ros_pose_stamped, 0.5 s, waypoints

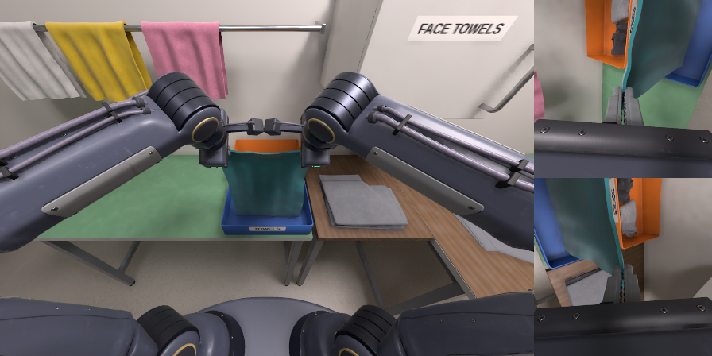R 425 -96 348, 64 0 -77, 77 0 64, 3. L 427 107 348, 64 0 -77, -77 0 -64, 3. Base. Head 0 45. Camera 52 0 623, 71 0 -71, 0 -100 0
right_pose: {position: {x: 0.4246, y: -0.0955, z: 0.3485}, orientation: {x: 0.666, y: 0.663, z: 0.241, w: 0.242}}
right_gripper: {position: 0.0026}
left_pose: {position: {x: 0.4266, y: 0.1070, z: 0.3480}, orientation: {x: -0.665, y: 0.664, z: -0.242, w: 0.242}}
left_gripper: {position: 0.0029}
base: {forward: 0.0000, left: 0.0000, turn_left: 0.000}
head: {pan: 0.001, tilt: 0.786}

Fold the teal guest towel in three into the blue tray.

right_pose: {position: {x: 0.4104, y: -0.0953, z: 0.3286}, orientation: {x: 0.670, y: 0.667, z: 0.229, w: 0.231}}
right_gripper: {position: 0.0004}
left_pose: {position: {x: 0.4120, y: 0.1069, z: 0.3278}, orientation: {x: -0.669, y: 0.669, z: -0.230, w: 0.230}}
left_gripper: {position: 0.0034}
base: {forward: -0.0004, left: -0.0007, turn_left: 0.000}
